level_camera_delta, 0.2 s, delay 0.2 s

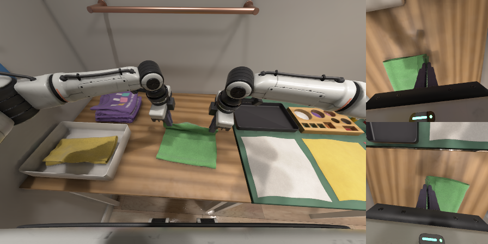R 127 427 321, -5 98 19, -14 18 -97, 4. L -61 428 355, 10 98 18, 14 -19 97, 4. Base. Head 0 50. Camera 1279, 0 77 64, 100 0 0

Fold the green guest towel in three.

R494496460509500500496 L495496462509501497496 B500500500
